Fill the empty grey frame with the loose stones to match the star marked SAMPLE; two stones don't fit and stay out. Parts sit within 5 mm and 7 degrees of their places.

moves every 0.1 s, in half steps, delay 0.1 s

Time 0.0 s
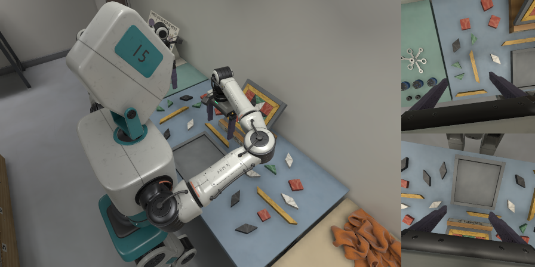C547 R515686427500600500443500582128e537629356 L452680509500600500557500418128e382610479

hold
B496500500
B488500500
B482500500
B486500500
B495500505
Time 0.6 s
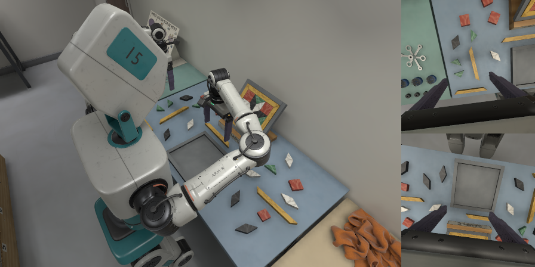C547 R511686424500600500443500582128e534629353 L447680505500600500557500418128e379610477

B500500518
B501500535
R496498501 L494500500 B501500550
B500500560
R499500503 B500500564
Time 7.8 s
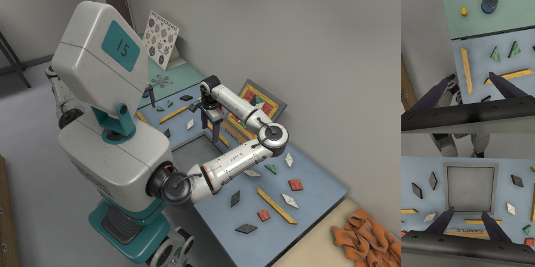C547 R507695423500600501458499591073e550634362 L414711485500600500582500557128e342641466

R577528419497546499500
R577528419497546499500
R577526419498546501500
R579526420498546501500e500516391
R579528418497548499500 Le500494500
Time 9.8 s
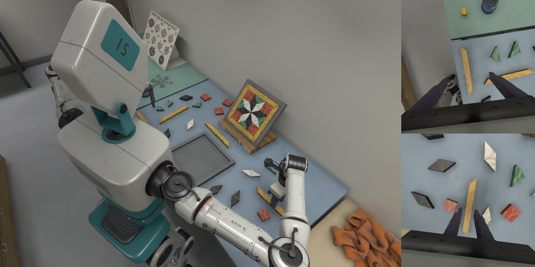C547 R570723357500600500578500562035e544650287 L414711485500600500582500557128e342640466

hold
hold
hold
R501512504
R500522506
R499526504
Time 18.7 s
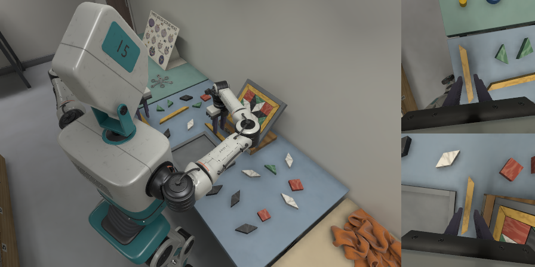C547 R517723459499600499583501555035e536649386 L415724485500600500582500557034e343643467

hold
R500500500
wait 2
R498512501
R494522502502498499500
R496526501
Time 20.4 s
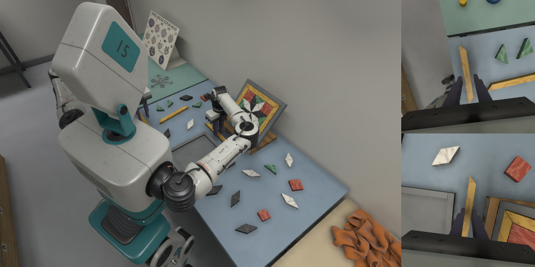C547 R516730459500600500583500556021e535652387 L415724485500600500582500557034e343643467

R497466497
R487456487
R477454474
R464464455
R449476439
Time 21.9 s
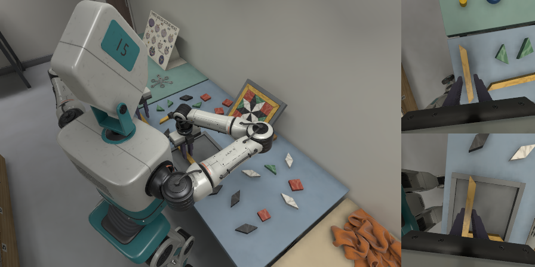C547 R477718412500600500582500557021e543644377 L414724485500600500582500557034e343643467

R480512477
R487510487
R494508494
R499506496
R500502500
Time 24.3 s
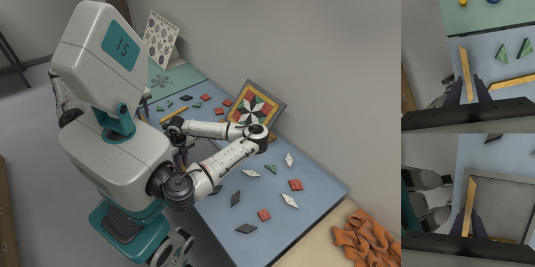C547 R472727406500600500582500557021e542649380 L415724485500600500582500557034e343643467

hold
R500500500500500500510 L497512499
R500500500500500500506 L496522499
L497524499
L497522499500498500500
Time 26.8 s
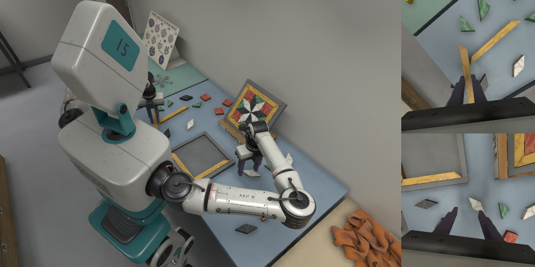C547 R548718391499600500595501531064e557646317 L436718469500600500600500507020e359638474

R613498478499514498500 L592500434497564499500
R613500478501512497500 L592500434497564499500
R611500479501512497500 L592498434499564498500e606498497
R608500478499512498500 L591498437501564497500e607494487
R597504481499510498500 L580502443499556498500
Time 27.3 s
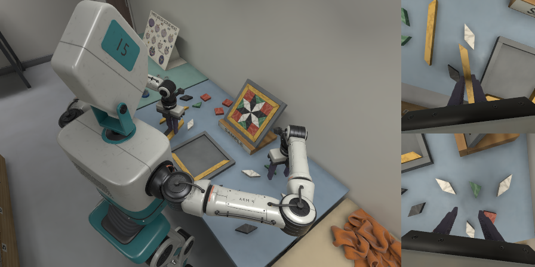C547 R577718385499600500598500520064e556647313 L459718453500600500588500452020e389637477

R582508486499510498500 L569506453499546498500
R560510491499508498500 L552508464499536498500
R542514495501504497500 L536510474499526498500
R527516498501502497500 L522512484499516498500
R516516499 L512510492500508500500
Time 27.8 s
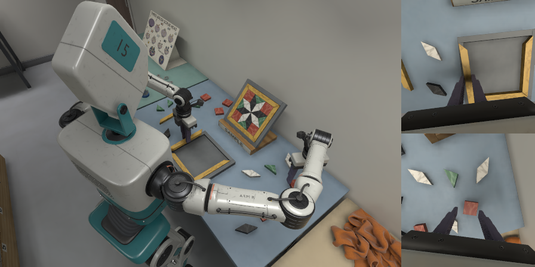C547 R598721381499600500599501512064e557648318 L477720440500600499560499420020e409639472

R508514499e499498504 L506508498
R502510499e501496502 L502506499502502499500
R500506500
hold
R500502500500502500500
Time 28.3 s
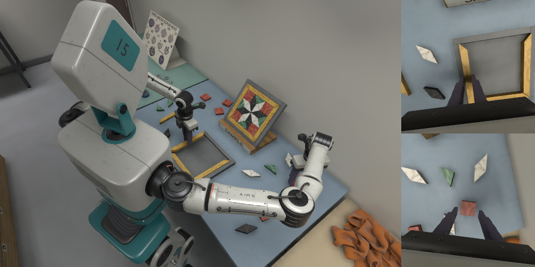C547 R599723381500600500599500512064e557648319 L478722439500600500557500418020e412640472

hold
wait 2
L500502500
L501504497
L501506497
L502508499
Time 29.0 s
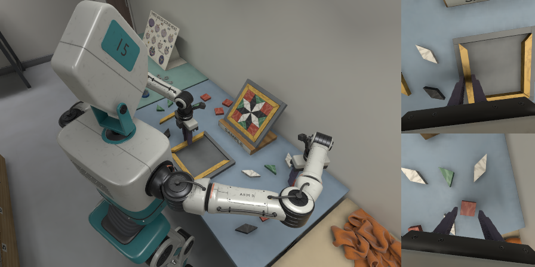C547 R599724381500600500599500511064e557648319 L478722439500600500557500418020e412640472

L500508500
L500508500
L500506500
L498506501
L498508501
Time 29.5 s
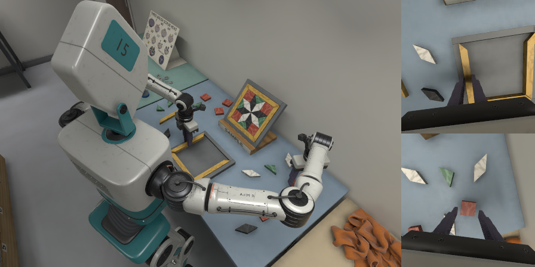C547 R599724381500600500599500511064e557648319 L478725439500600500557500418020e412641472

L498508501
L500506500
hold
L500502500
hold
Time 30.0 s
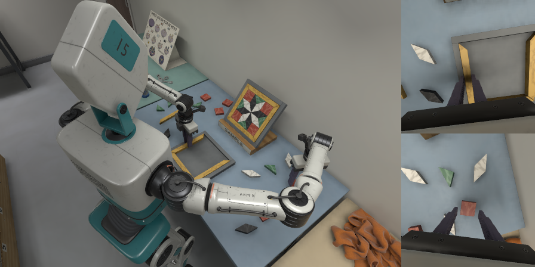C547 R599724381500600500599500511064e557648319 L478727439500600500557500418020e412642472

hold
hold
R501512502500498500500 L500500500500498500510
R499522504 L500500500500498500506
R499526503
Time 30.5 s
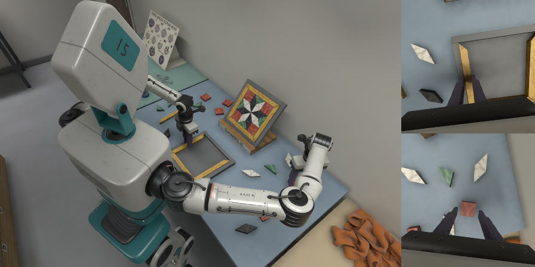C547 R599725382500600500599500512064e557649319 L478727439500600500558500419020e412643472

R498522501 L500498500
R500514500
R500508500500500500481 L500498500
L500488500
L499474503500502500500
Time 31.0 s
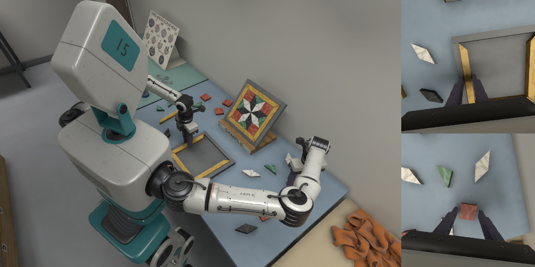C547 R599730382500600500599500512062e558650320 L478726439500600500558500419026e412642472

L495466512500510500500
L490468526500520500522e473480509
L483476545500530500500e464486512
R501498502500500500494 L479484564498542501500e456496514
L473490580498552501500e448500515
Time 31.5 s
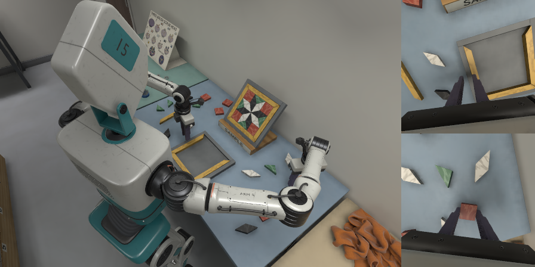C547 R599730382500600500599500512049e558650320 L475719447501600500542500409026e407639473

R500496500 L470496590500560500500
R499482498 L466500591502564499500
R496466501 L467500593502564499500
R483458506500498500500 L467500595500564500500
R468456510500496500500 L467500595501564502500
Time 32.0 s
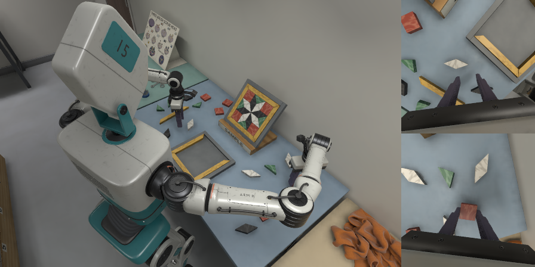C547 R598725382500600500599500512048e557650320 L467718472501600499485499401048e392641477

R445466518498494501500e498484488 L467502593503564501500e473500502
R424478525498492501500e496484489 L467500593502564499500
R405488531500488500500 L467500595502564499500
R393494534501488502500 L469502592502564499500
R388498536499488503500 L467500593502564499500
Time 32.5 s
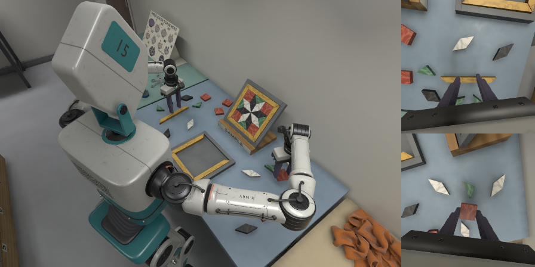C547 R578718389501600500598499520048e557646316 L457718498500600499431499428048e386643478

R386500537499488503500 L468500590502562499500
R386500537501488502500 L474504582502556499500
R386500537501488502500 L478508568502548499500e515506500
R388500538501488502500 L483512552502536499500e515506500
R388500538501486502500 L487514538502526499500e510508499
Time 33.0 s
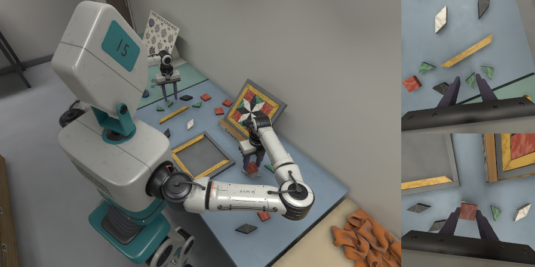C547 R547718398501600500595499531048e558646323 L449719520500600499404500471048e387646478

R388500536501486502500 L493518523503516501500e508506498
R388500536501488502500 L496516514503508501500
R388500536501488502500 L500514506502504499500
R386500537501488502500e483490596 L501510502
R386500537501488502500 L500506500
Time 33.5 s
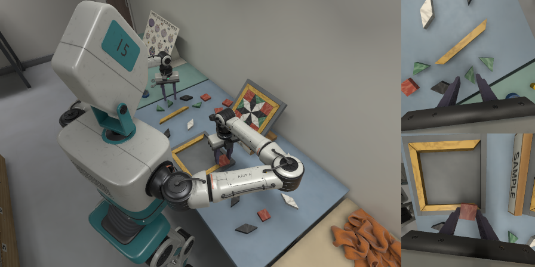C547 R516718408501600500591499542048e557645343 L448723525500600500402500482048e390648478

R388500536501488502500
R388500536501488502500
R390500536501488502500 L500500500
R403502531500488500500
R418506526500490500500
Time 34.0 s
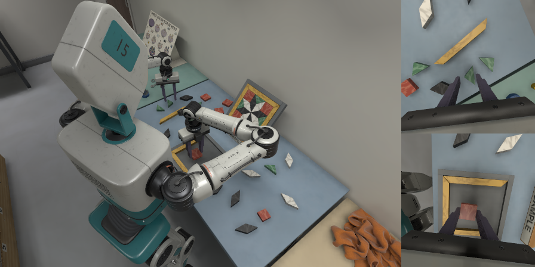C547 R485718418501600500585500553048e547644372 L448724525500600500402500482048e390648478

R439510520501494502500
R456512514501496502500
R473512509501496502500
R485510507
R493508504
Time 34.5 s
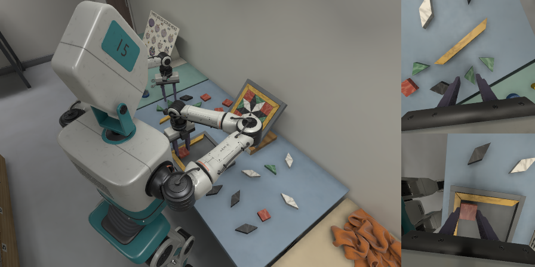C547 R472721423500600499582500557048e537646385 L448724525500600500402500482048e390648478

R498506501
hold
R500500500
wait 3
R500500500
R498502501
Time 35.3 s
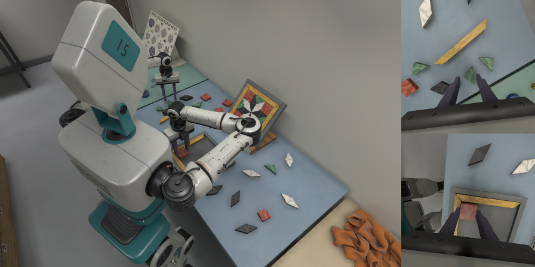C547 R471722423500600500582500557048e536647386 L448724525500600500402500482048e390648478

R498506501
R500508500
R500508500
R498508501
R499508503
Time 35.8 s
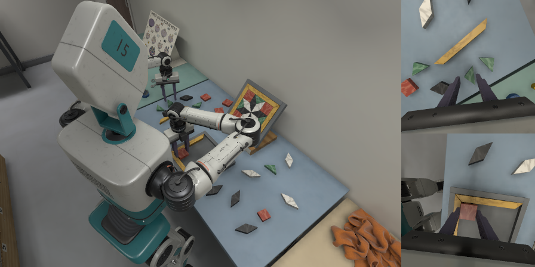C547 R471724423500600500582500557048e536648386 L448724525500600500402500482048e390648478

R499508503
R498506501
R500504500
hold
hold
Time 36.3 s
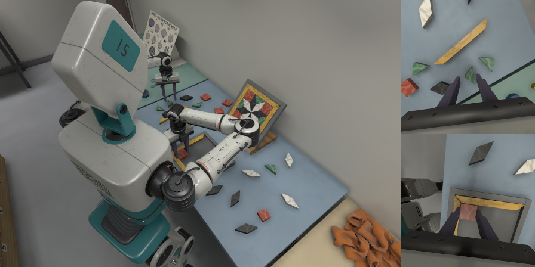C547 R470726423500600500582500557048e535649387 L448724525500600500402500482048e390648478

R500500500
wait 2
R500500500500498500510 L498512501500502500500
R500500500500498500506 L496524499
L496526499
L497520499
L498514501
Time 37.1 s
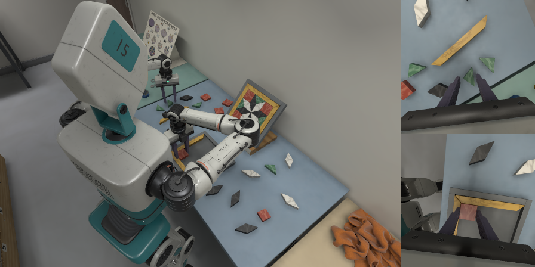C547 R470726423500600500582500558048e535649387 L447728525500600500401500483048e389650478

R500498500 L500508500500500500481
R500488500
R502476499
R515470493500502500500e514476485 L500500500
R531472484500504500494
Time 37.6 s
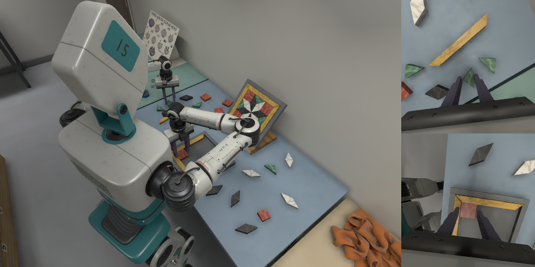C547 R471723423500600500582500558054e535647386 L447730525500600500401500483033e389651478

R550478473500504500500
R568486463500506500500 L500500500500500500494
R586492453500508500500
R599496447499508498500 L500498500
R602498446497508499500 L500482500
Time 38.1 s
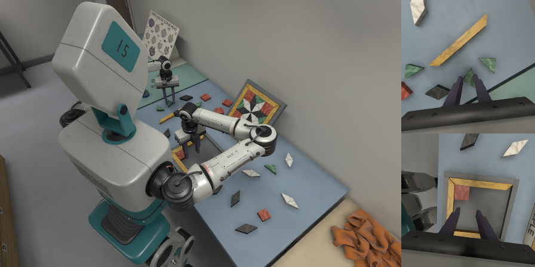C547 R484718416500600501584500554048e547644371 L447730525500600500401500483033e389652478

R602500446497508499500e540498388 L501464497
R602500446497508499500e530496385 L503456484500498500500
R602500446500508500500 L508458466500496500500
R602500446500510500500 L514466445500494500500e477472501
R602500446499510498500 L520478424498492501500
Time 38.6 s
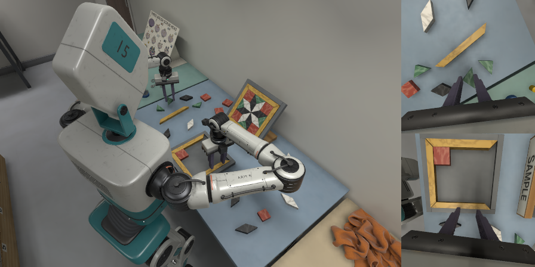C547 R515718400499600501588500547048e558644338 L448721521501600500402501481033e386647478

R602500446497508499500 L524488406498490501500
R602502446497508499500 L527494395498488501500
R604500445499508498500 L530496390498488501500
R604500445499508498500 L529498388498488501500e508492499
R603500448499510498500 L529500388498488501500e516488499
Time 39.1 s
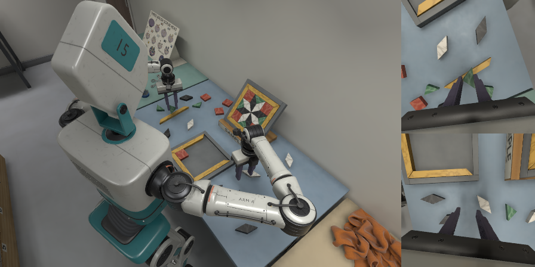C547 R544718385499600500592501539048e555647311 L455718495500600501404500472033e382644478

R603500448499510498500 L529500388498488501500e525490498
R602498446499508498500 L531500387498488501500e533494498
R600500447499508498500 L531500387498488501500e545496496
R590502452499508498500 L530500390498488501500e553496494
R574508462499506498500 L530500390498488501500e556492490
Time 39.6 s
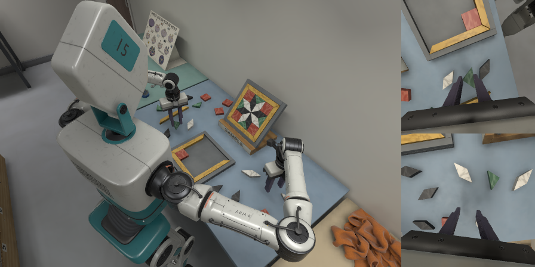C547 R572718370499600500595501531048e551648298 L463718464500600501408500461033e390641477

R556512471499504498500 L529500388497488499500
R541514478499504498500 L529500388498488501500
R525516488 L529498388500488500500
R515518493499502498500 L528500390500488500500
R508514498 L526502403497490499500
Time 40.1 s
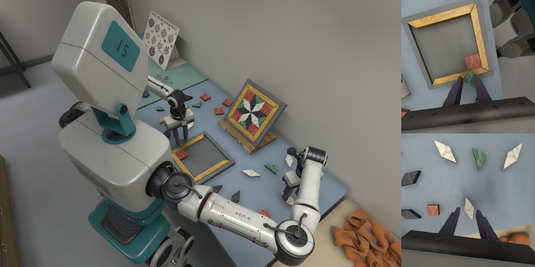C547 R586720363499600500596500527048e550649297 L471718436500600500413500451033e409640473

R502510499 L522506419497490499500
R500506500 L516510440
L511512456500496500500e535498478
L508512472500496500500
L505512484
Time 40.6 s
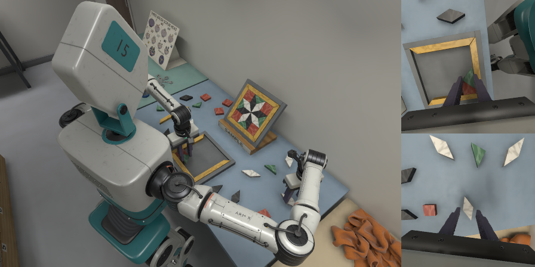C547 R587724362500600500596500527048e550649297 L477720412500600500417500444033e424640465

L502510493
L499506498
hold
hold
L500500500
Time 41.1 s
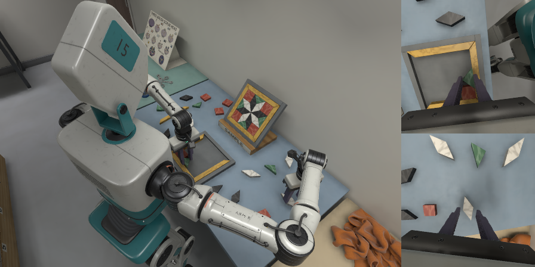C547 R587724362500600500596500527048e550649297 L477722410500600500418500443033e426641464

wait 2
L502500499
hold
L503502501500498500500
L503502501
L502504499
L502506499
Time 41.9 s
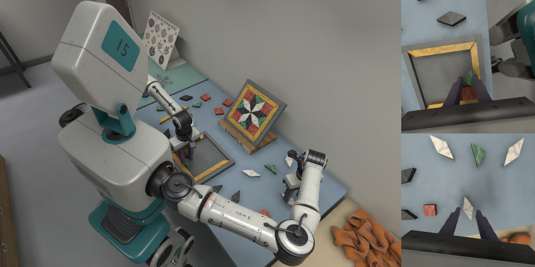C547 R587724362500600500596500527048e550649297 L478722410500600500418500442033e427641463

L500508500
L500508500
L497508499
L497510499
L497508499
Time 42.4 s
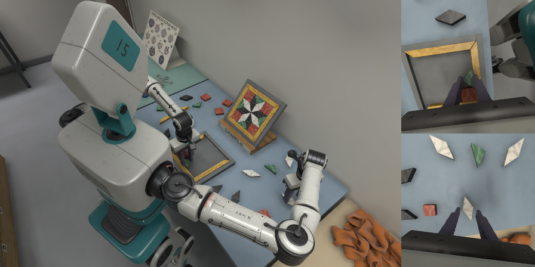C547 R587724362500600500596500527048e550649297 L478725410500600500418500442033e427642463

L498504501
L500502500
hold
hold
hold
R499512503 L500500500500500500510
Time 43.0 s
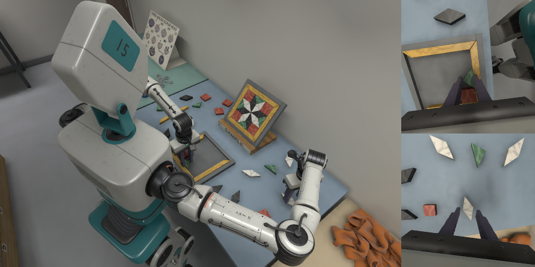C547 R587724362500600500596500527048e550649297 L478726410500600500418500442033e427643463

R497524505 L500500500500500500507
R497526505
R499522504
R501514502
R500508500500500500482 L500498500
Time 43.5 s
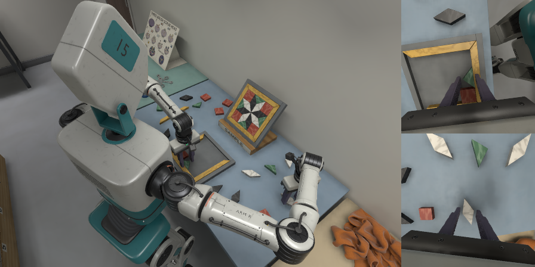C547 R587729363500600500596500527048e551650298 L478726410500600500418500442041e427643463

L500488500
R500500500 L497476503
L493472517
L486472534500498500508
R500500500500500500494 L475478554500496500500
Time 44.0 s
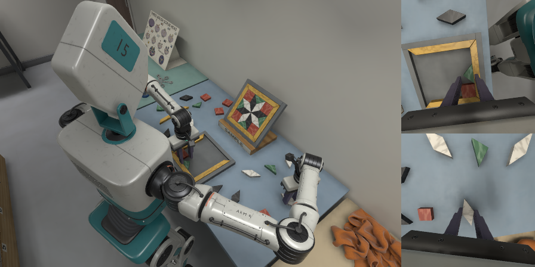C547 R587730363500600500596500527034e551650298 L477721411500600500418500442040e425641464

L467486574498496501500
L459494593498496501500
R500496500 L452498606500494500500e403496538
R500482500 L450498611501494502500e402494529
R498466501500498500500 L450500611501494502500e407498519
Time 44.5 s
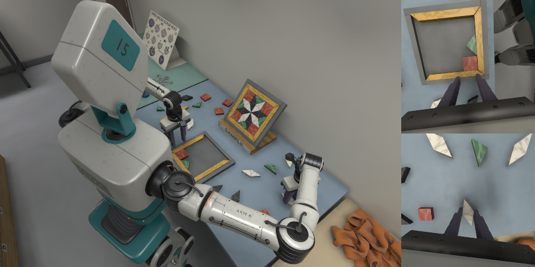C547 R587729363500600500596500527034e551650298 L466718437501600499421500438048e404640474

R486456509500494500500 L450500611502494499500
R468456517500490500500 L450498611502494499500
R448466527500486500500e500490500 L450500611501494502500
R431480535500480500500e502492506 L450502611501494502500
R414488545500474500500e505494515 L450502613503494501500
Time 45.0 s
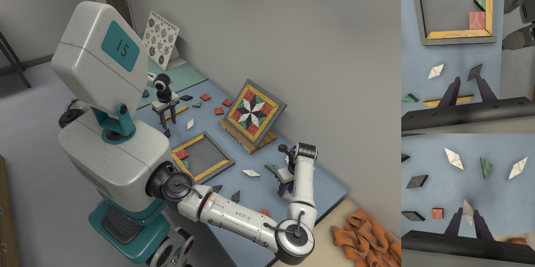C547 R580719367501600500594499534034e550649297 L453718464500600499424500434048e379641478

R401494551501470502500e510496524 L450502613503494501500
R397498552499468503500e515496535 L452500612502494499500
R397500552499468503500e517492545 L453500608502494499500
R395500553501470502500 L455504596500494500500
R396500555501470502500 L463508581501496502500
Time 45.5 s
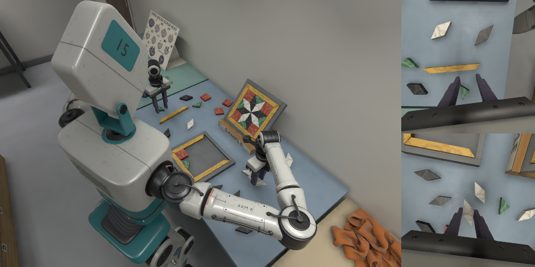C547 R551718382501600500579499561034e554647305 L438718498501600499429500430048e367642476

R396502555501468502500 L473512561503496501500
R398500554501468502500 L482514543
R397498552501468502500e510488596 L488516527
R395500553501470502500e503486606 L494516514
R398500554501470502500e494488611 L499514509
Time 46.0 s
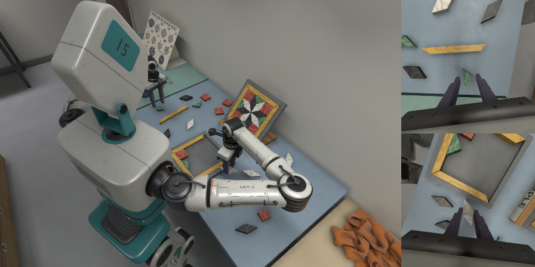C547 R522718396501600500557500582034e558645328 L432722511500600499430499428048e366645476

R398500554501468502500e483494617 L499510504
R398498554501468502500 L500506500
R399498552503470501500 L500502500
R410504546503474501500
R424508539501478502500
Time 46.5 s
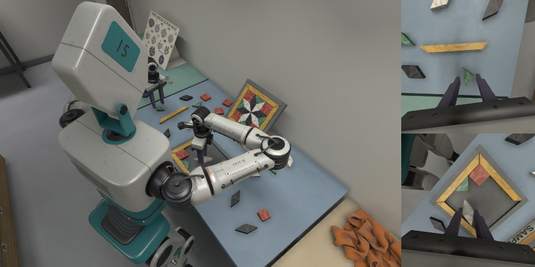C547 R494718411501600500531500595034e552643361 L432724512500600500430500428048e366646476

R442510529501482502500
R461510521503486501500
R475510512502492499500
R485512507500496500500
R495508504
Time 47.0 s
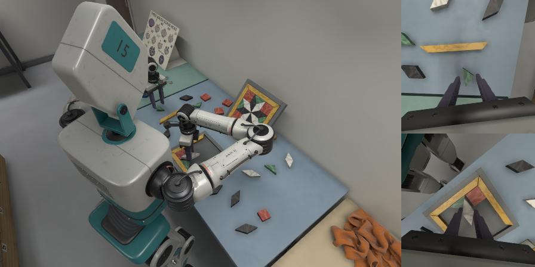C547 R481721417501600500518500598034e544645376 L432724512500600500430500428048e366646476

R499506503
hold
hold
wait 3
R500502500
R500504500
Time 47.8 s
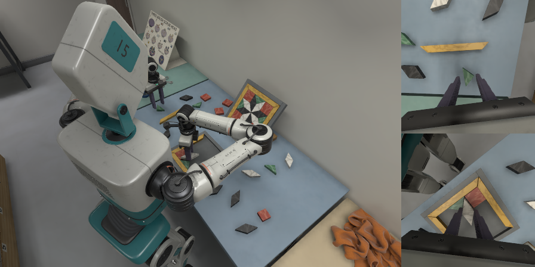C547 R481722417500600500518500598034e544646377 L432724512500600500430500428048e366646476

R500508500
R500508500
R498508501
R497508499
R497508499
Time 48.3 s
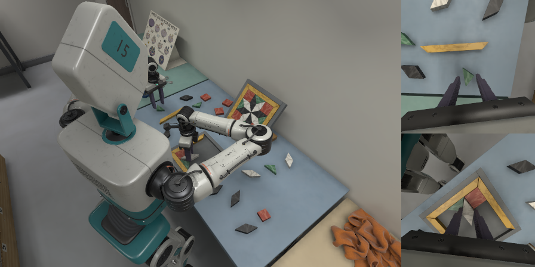C547 R480724417500600500518500598034e543647377 L432724512500600500430500428048e366646476

R497508499
R497506499
R498504501
hold
R500500500
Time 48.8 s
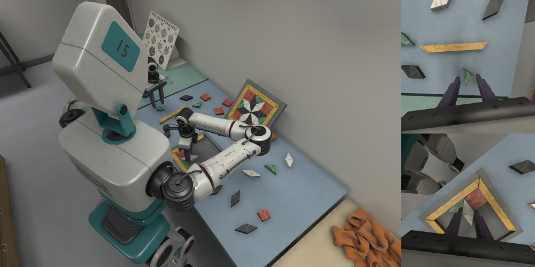C547 R480726417500600500518500598034e543648378 L432724512500600500430500428048e366646476

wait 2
R500500500500500500510 L497512499
R500500500500500500506 L495522497500498500500e496504499
L495526497e500500500
L497522499e503504501
L500514500
